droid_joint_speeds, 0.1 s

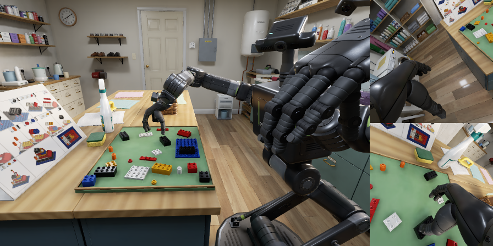R joints 114 22 -96 94 -109 100 -75, 558 -94 83, -3 2 -100, 80 -60 -3, 70, tips 15 4 124, 24 89 125, 6 90 125, -10 41 66, -21 40 59. L joints 49 117 -1 106 117 -85 13, 327 449 296, 0 0 -100, -100 0 0, 96, tips 15 12 123, 21 -106 124, 4 -106 125, -13 -107 122, -28 -104 102. Torso joints 188. Base. Camera 513 646 392, -11 -93 -35, -99 11 1

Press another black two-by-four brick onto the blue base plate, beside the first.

[-0.11, -0.28, -0.13, -1.23, -0.09, -0.06, -0.24, 0.27, 0.000, 0.000, 0.000, 0.000, 0.000, 0.000, 0.000, 0.000, 0.000, 0.000, 0.000, 0.000, 0.000, 0.000, 0.000, 0.00, 0.00, 0.00, 0.00, 0.00, 0.00, 0.00, 0.00, 0.000, 0.000, 0.000, 0.000, 0.000, 0.000, 0.000, 0.000, 0.000, 0.000, 0.000, 0.000, 0.000, 0.000, 0.000, 0.000, 0.000, 0.000, 0.00]
